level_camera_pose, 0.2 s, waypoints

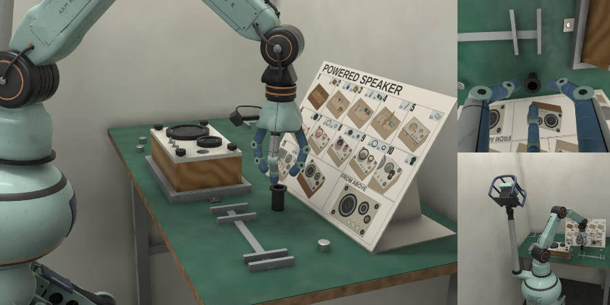R 100 396 1061, -1 100 1, 25 -1 97, 50, tips 0 -33 146, 29 16 146, -29 16 147. Base. Camera 481, 0 32 95, 100 0 0
R525599515499600501525499597050t500500500i500500500m500500500 B500500500

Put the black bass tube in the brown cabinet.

R525600515500600501526499597051i500501500
